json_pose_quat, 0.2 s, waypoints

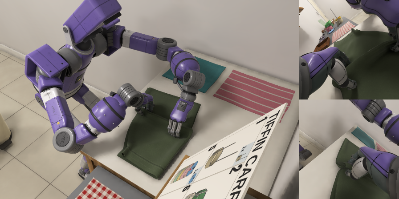R 450 -17 838, 0 0 -100, -4 100 0, 4, tips 15 41 122, 22 60 125, 4 60 124, -13 58 122. L 622 -11 837, 0 -1 -100, -4 100 -1, 61, tips 15 -7 124, 21 -84 125, 4 -83 125, -13 -83 122. Base. Camera 998 -720 1744, -43 59 -68, 83 56 -3
{"right": {"position": [0.450, -0.017, 0.838], "rotation": [0.002, -0.019, 1.000, 0.000], "gripper": 0.004, "thumb": [0.015, 0.041, 0.122], "index": [0.022, 0.060, 0.125], "middle": [0.004, 0.060, 0.124], "ring": [-0.013, 0.058, 0.122]}, "left": {"position": [0.622, -0.011, 0.837], "rotation": [0.002, -0.021, 1.000, -0.004], "gripper": 0.061, "thumb": [0.015, -0.007, 0.124], "index": [0.021, -0.084, 0.125], "middle": [0.004, -0.083, 0.125], "ring": [-0.013, -0.083, 0.122]}, "base": [0.000, 0.000, 0.000]}

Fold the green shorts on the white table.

{"right": {"position": [0.450, -0.017, 0.835], "rotation": [0.000, -0.020, 1.000, -0.001], "gripper": 0.000, "thumb": [0.019, 0.064, 0.111], "index": [0.020, 0.044, 0.119], "middle": [0.004, 0.054, 0.122], "ring": [-0.013, 0.055, 0.122]}, "left": {"position": [0.623, -0.010, 0.830], "rotation": [-0.001, -0.020, 1.000, 0.000], "gripper": 0.047, "thumb": [0.016, -0.022, 0.123], "index": [0.021, -0.078, 0.125], "middle": [0.004, -0.080, 0.125], "ring": [-0.013, -0.077, 0.122]}}
